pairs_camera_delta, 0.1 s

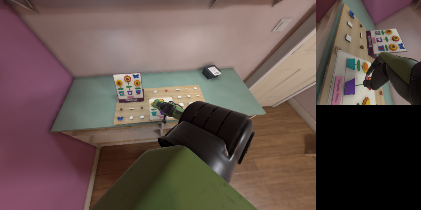R 12 15 821, 19 11 97, -86 -45 22, 8, tips 14 30 124, 15 61 125, 7 44 68, -10 41 61. Base. Head -46 57. Camera 756, 0 -54 -84

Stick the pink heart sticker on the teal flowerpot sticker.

position x=-30 y=+26 z=-9 rotation rx=-4.0 ry=-1.1 rz=+4.8 grip=-8 thumb thumb_x=+0 thumb_y=+3 thumb_z=+0 index index_x=+1 index_y=-4 index_z=-1 middle middle_x=+0 middle_y=+0 middle_z=+0 ring ring_x=+0 ring_y=+0 ring_z=+0 | base forward=+0 left=+0 turn_left=+0.0
